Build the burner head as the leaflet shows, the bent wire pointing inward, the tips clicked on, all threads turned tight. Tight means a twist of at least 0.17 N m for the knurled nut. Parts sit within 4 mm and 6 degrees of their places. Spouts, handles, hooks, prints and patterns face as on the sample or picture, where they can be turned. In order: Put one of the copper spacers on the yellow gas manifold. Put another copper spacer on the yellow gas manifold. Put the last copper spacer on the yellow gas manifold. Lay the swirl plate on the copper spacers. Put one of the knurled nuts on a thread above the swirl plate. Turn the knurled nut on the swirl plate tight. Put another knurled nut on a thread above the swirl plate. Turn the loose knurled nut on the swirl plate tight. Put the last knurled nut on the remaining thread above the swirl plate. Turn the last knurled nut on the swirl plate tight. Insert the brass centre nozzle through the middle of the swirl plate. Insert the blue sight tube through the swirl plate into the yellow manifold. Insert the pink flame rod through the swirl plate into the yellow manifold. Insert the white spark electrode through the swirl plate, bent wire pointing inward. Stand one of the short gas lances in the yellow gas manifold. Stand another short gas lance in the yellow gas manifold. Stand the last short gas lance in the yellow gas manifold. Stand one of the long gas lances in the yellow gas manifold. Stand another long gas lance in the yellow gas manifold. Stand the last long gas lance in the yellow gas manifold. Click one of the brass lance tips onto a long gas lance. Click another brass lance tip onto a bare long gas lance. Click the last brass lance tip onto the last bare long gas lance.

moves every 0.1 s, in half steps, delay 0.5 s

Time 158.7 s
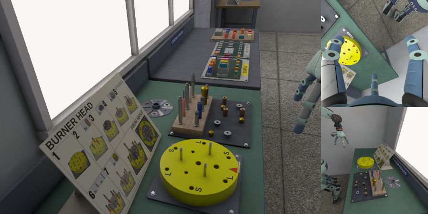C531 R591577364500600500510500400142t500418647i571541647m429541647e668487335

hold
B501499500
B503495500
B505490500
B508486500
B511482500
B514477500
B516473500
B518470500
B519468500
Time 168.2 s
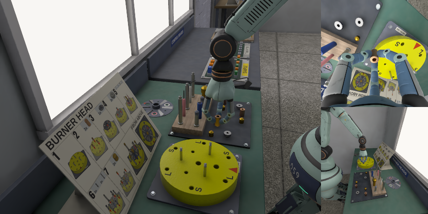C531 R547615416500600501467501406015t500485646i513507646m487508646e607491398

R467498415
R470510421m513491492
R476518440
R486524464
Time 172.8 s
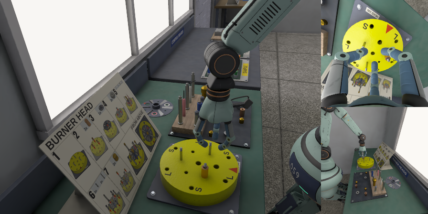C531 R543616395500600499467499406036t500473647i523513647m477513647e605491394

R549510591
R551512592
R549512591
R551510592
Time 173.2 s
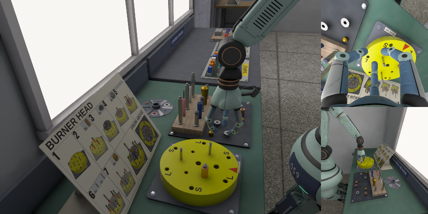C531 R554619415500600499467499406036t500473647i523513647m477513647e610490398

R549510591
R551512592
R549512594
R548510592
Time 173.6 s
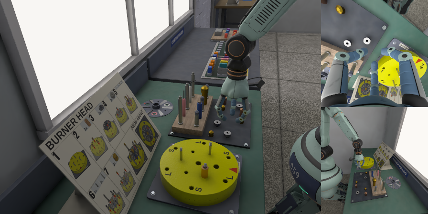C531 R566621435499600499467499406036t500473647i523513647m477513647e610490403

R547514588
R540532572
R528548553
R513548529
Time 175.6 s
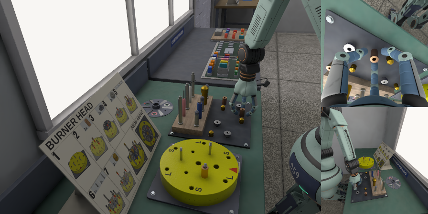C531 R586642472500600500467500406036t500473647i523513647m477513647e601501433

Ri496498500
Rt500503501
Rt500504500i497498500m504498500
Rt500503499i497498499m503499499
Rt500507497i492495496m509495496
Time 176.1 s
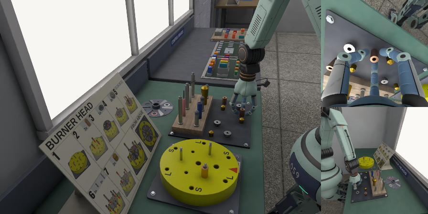C531 R586641472500600500467500406024t500480646i517510645m483510645e601501433

Rt500511494i486492492m514492492
R500498500t500512494i485491491m515491491
R499484499
R495468494i486492492
R482452478
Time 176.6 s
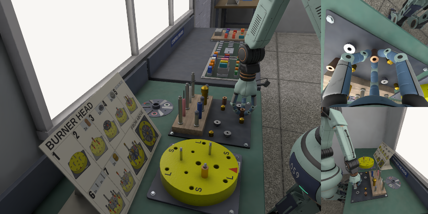C531 R586641472500600500467500406018t500484647i515509646m485509646e601501433

R467442462
R452446446
R443454433
R436462426
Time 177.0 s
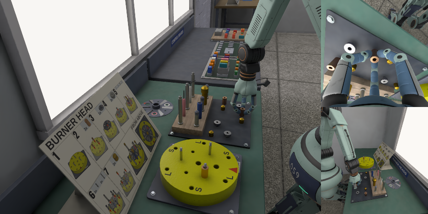C531 R586639471500600500467500406015t500485646i514508645m487508645e603499430

R434468427
R434474427
R432476424
R432478424
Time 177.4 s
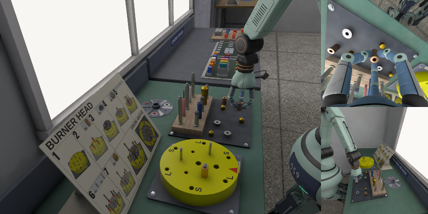C531 R578628462500600500467500406015t500485646i514508645m487508645e606494416

R432478424
R432478424
R430478423
R430480423
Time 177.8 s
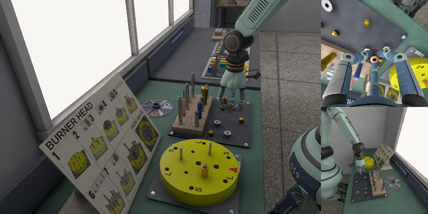C531 R563621446500600501467501406015t500485646i514508645m487508645e606492407

R432480424
R433482426
R433484426
R434488427
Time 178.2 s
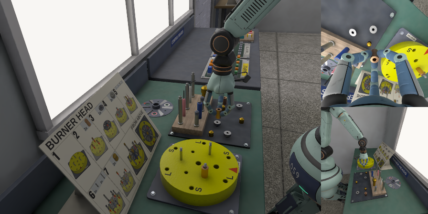C531 R548616429500600501467501406015t500485646i514508645m487508645e605492402

R436494429
R441504434
R448514445
R466522464
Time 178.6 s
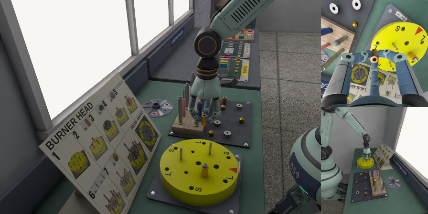C531 R533612413500600501467501406015t500485646i514508645m487508645e599494398

R484524483
R495516494
hold
hold
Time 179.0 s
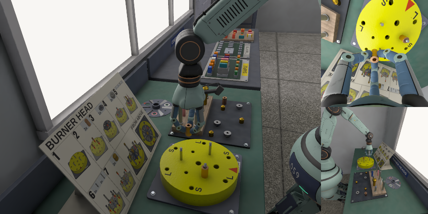C531 R518612397500600500467501406015t500485646i514508645m487508645e590498395

hold
R500504500i485493492m513491492
R503510500
R503514500
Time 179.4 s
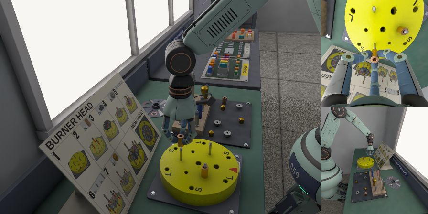C531 R516615394500600500467500406015t500485646i514508645m487508645e587500394

R500516500
R500522500
R500526500
R500528500
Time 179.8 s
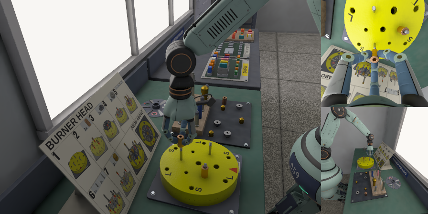C531 R516616394500600500467500406015t500485646i513508645m486507645e586500394

R500530500
R500530500i487491492m515493492
R500530500
R500526500
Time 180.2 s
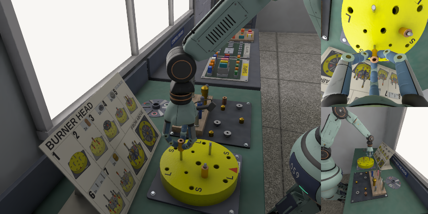C531 R516621394500600500467500406015t500485646i512508645m486506645e584502394

R500518500
R500508500
hold
hold
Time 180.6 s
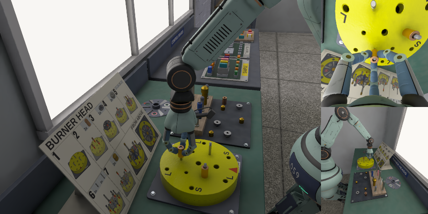C531 R517628394500600500467500406015t500485646i513508645m486507646e580505394

Rt500508496i490493494m511495494
Rt500503499i497498498m504498498
Rt500499500i501501500m499500500
Rt500497500i503502500m497501500
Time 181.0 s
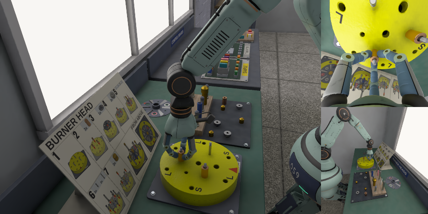C531 R516630394500600500467500406015t500485646i513508645m486507645e579506394

Rt500495500i504502500m496502500
Rt500490500i508504500m492505500
Ri507504501
Rm496504501
R500498500
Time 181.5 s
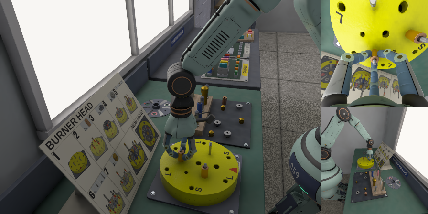C531 R516630394500600500467500406018t500484646i514509646m485508646e579506394

R500484500
R500466500
R503442503t500500501
R507422510
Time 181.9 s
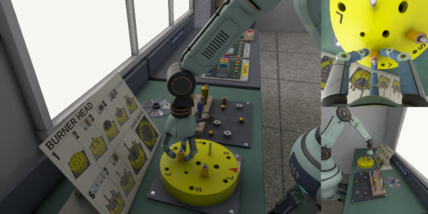C531 R516630394500600500467500406036t500474646i522513646m477512646e579506394

R517420533
R532438558
R541468579
R547496588
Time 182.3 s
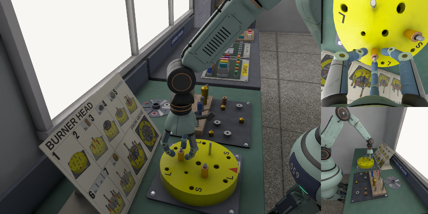C531 R517623394500600500467500406037t500473646i522513646m477513647e583503394

R549512591
R549516594
R549516594
R549516594
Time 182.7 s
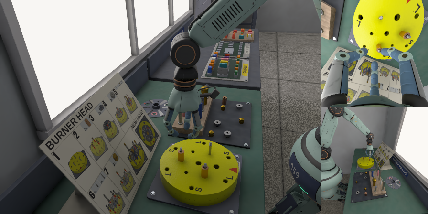C531 R521610403499600500467499406037t500473647i522513646m477513647e594496398

R548514589
R549516591
R548516592
R549516594
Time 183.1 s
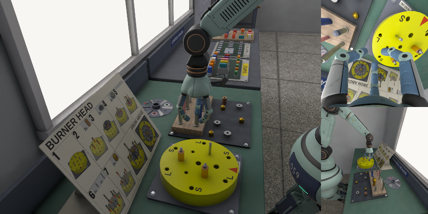C531 R532612423499600499467499406037t500473647i522513646m477513647e598495403

R548514592
R548514592
R548516592
R547516591
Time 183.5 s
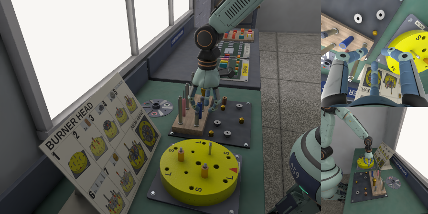C531 R543615443499600499467499406037t500473647i522513646m477513647e599495410

R549514594
R549516594
R547518591
R544524585
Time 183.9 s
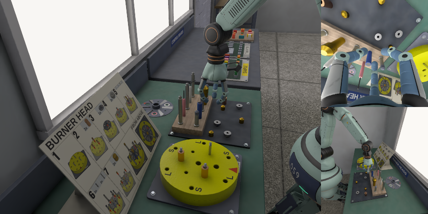C531 R554619463499600499467499406037t500473647i522513646m477513647e599497419

R537538572
R528550553
R516548532
R504536513
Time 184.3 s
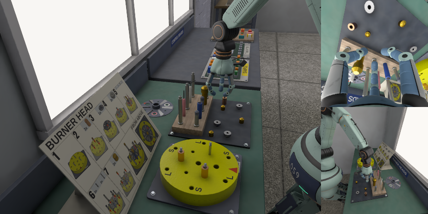C531 R565622484499600499467499406037t500473647i522513646m477513647e600501431

R501518501
hold
R500500500
hold
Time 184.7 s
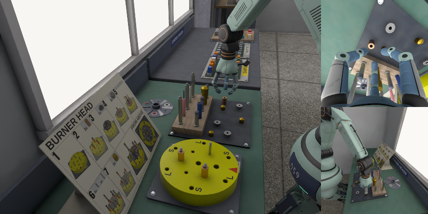C531 R573631498499600499467499406037t500473647i522513646m477513647e599507442

R500502500
R499516499
R499530499
R500534500
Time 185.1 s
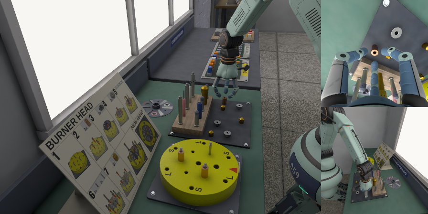C531 R573635499500600500467500406037t500473647i522513646m477513647e598509443

R500528500
R501516499
hold
R500500500
hold
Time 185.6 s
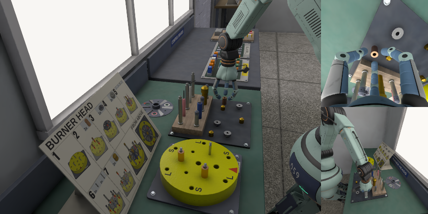C531 R573640499500600500467500406037t500473647i522513646m477513647e597511445

Rt500507500i496497501m505497500
Rt500512500i491494501m510494500
Rt500505500i497498500m503498500
Rt500506498i493496497m507496497
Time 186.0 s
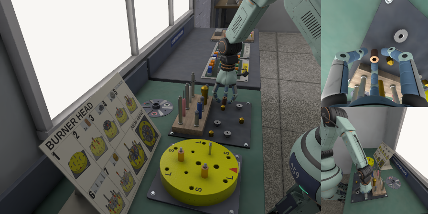C531 R573642498500600500467500406037t500473647i522513646m477513647e596512446

Rt500503499i496497499m504498499
Rt500506498i493496498m506496498
Rt500509496i489494495m510494495
Rt500513494i484491491m515491491
R500498500
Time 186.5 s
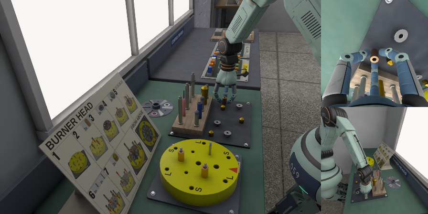C531 R573642498500600500467500406022t500482647i517510647m483510647e596512446

R499484499
R497466494
R494448479
R487436457
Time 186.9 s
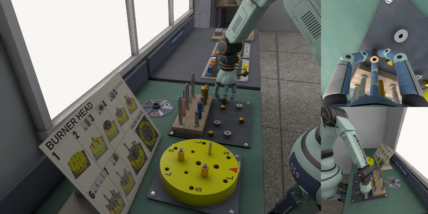C531 R573642498500600500467500406015t500485646i513508646m487508645e596512446

R479436434
R474446417
R470458407
R468466404
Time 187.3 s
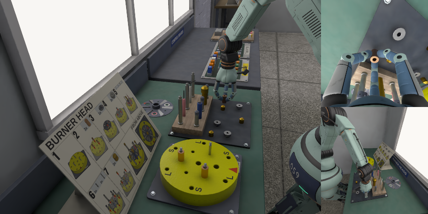C531 R573637497499600500467500406015t500485646i513508646m487508645e598508442

R469472403
R469478403
R468480401
R468480401
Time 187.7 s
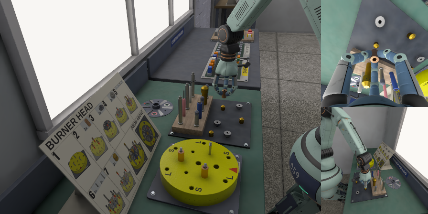C531 R568624482500600500467500406015t500485646i513508646m487508645e601499426

R466480403
R466480403
R468480401
R468482401
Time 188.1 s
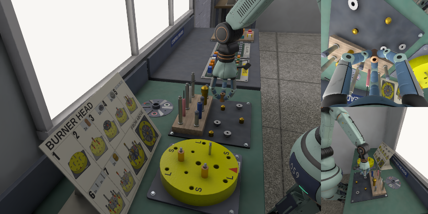C531 R561618461500600501467500406015t500485646i513508646m487508645e604494413

R468484404
R466486403
R466490406
R467494410
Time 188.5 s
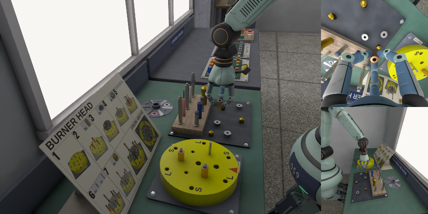C531 R553614440500600501467501406015t500485646i513508646m487508645e608491403

R470506416
R474516426
R482524448
R491524476
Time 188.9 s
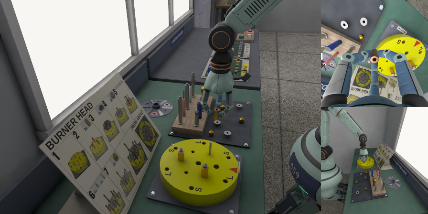C531 R546611418500600501467501406015t500485646i513508646m487508645e609490398

R496516493
R499506499
hold
hold
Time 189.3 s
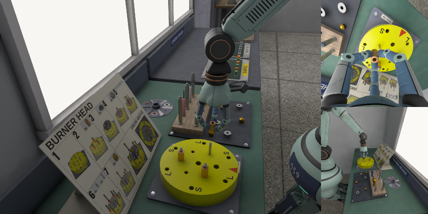C531 R540612401500600501467501406015t500485646i513508646m487508645e605492395

R499504501
R499508501499500499500
R501514501
R500518500
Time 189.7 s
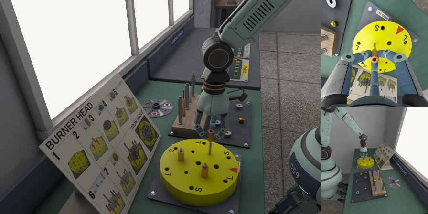C531 R539615399500600500467500406015t500485646i513508646m487508645e603492395

R500522500
R500526500
R500528500
R500530500
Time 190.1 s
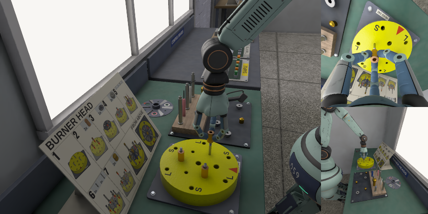C531 R539617399501600499467500406015t500485646i513508646m487508645e602493396

R500530500
R500530500
R500524500
R500516500
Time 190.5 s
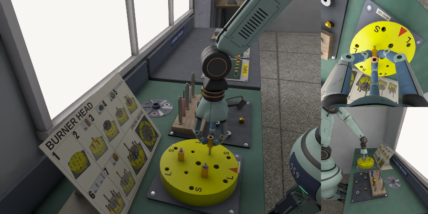C531 R539623399501600499467500406015t500485646i513508646m487508645e597495396

R500508500
hold
R500500500
hold
